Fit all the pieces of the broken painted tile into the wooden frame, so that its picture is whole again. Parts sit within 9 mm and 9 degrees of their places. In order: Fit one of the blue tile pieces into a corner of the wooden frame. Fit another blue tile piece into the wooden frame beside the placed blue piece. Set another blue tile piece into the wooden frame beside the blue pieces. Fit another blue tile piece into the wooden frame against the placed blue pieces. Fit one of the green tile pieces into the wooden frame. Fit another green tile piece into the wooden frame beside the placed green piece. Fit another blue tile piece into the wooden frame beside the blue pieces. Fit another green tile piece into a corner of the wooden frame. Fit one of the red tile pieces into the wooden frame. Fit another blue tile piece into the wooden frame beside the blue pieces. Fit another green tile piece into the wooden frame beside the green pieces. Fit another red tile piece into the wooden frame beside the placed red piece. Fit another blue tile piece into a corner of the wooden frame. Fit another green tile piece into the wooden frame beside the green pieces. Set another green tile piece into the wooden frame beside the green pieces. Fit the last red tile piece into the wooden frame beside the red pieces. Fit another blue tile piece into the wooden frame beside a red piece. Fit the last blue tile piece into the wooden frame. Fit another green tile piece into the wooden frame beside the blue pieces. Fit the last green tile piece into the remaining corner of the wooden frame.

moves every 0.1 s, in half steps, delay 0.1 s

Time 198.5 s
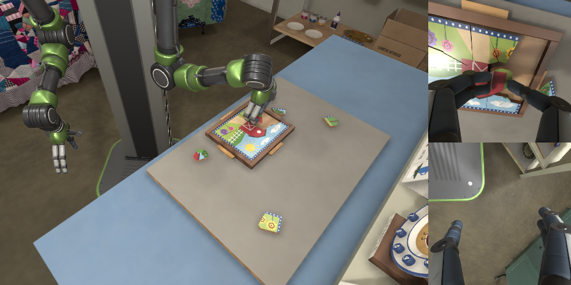C550 R369713406503597476509476403126t500425646i512574647m488574647e359630484 L544660417500600500562500579024t500520629i512479631m488479631e467638447

L500514502
L500514502
L498512502
L498510500
L496506500
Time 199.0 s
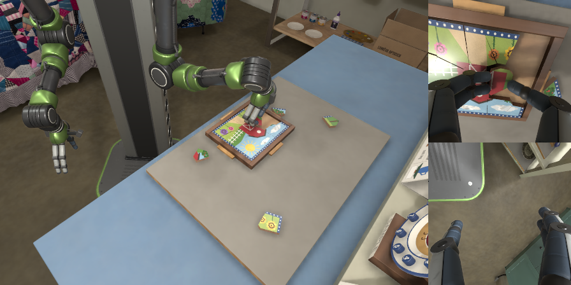C550 R369713406503597476509476403126t500425646i512574647m488574647e359630484 L544663417500600500565500576024t500520629i512479631m488479631e465638448

L494504500
L492502500
L490502500m500509496
L490500500
L494500500
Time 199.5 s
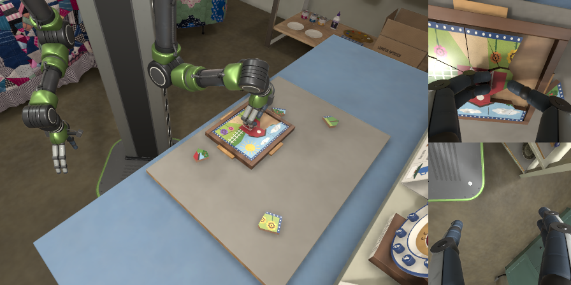C550 R369713406503597476509476403126t500425646i512574647m488574647e359630484 L542665417500600500565500576024t500520629i512479631m488479630e464638449

hold
hold
Lt500493497i500507497m500507497
Lt500497499i500502499m500502499
Lt500501500i500499500m500499500
Lt500502500i500497500m500497500
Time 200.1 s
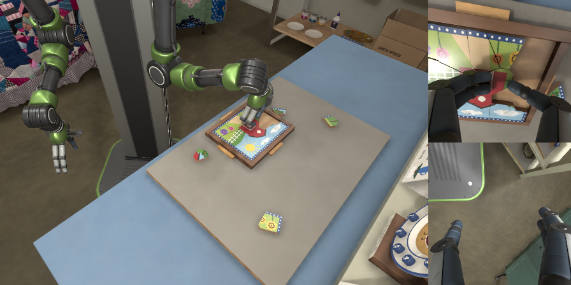C550 R369713406503597476509476403126t500425646i512574647m488574647e359630484 L542665417500600500565500576024t500520629i512479631m488479630e464638449

Lt500504500i500496500m500496500
Lt500510500i500491500m500491500
Lt500509500
hold
hold
